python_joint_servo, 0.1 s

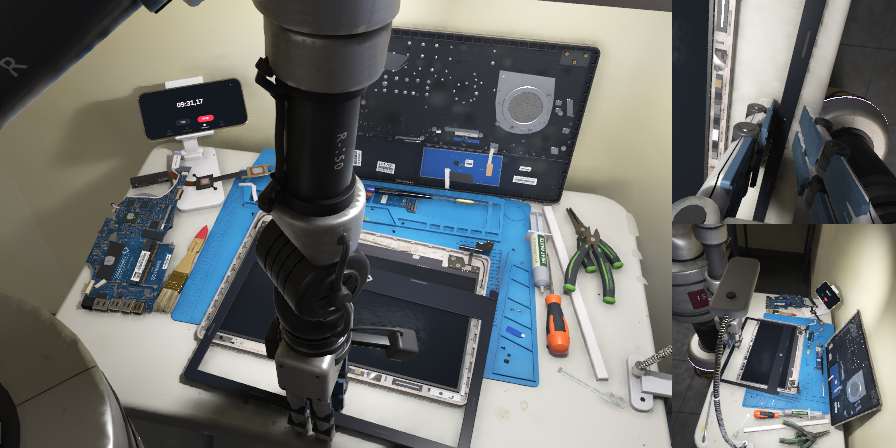R joints 2 55 130 -1 -5 51, 349 -13 26, 0 0 -100, -79 -61 0, 27. Torso joints 94. Camera 177 -299 688, 38 56 -74, 82 -57 0
arm.servo_j([0.043, 0.957, 2.271, -0.022, -0.088, 0.895])
arm.gripper.move(0.027)
torso.move(0.094)

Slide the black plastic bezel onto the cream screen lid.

arm.servo_j([0.043, 0.957, 2.270, -0.023, -0.088, 0.895])
arm.gripper.move(0.009)
